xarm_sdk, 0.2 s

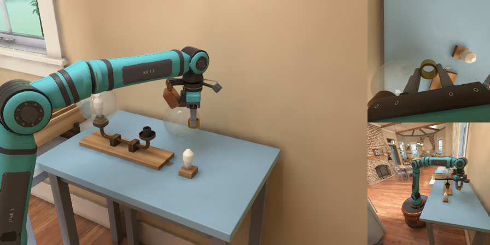R 756 223 144, 1 0 -100, -35 -94 0, 41. Base. Camera 362 -842 698, 28 85 -44, 95 -32 -1
arm.set_servo_cartesian([756.3, 223.0, 144.1, -179.8, -0.3, -20.2])
arm.set_gripper_position(317)
base.move(0.0, 0.0, 0.0)

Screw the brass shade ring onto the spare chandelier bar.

arm.set_servo_cartesian([704.1, 232.9, 155.8, -179.8, 0.3, -9.2])
arm.set_gripper_position(233)
base.move(0.0, -0.1, 0.0)
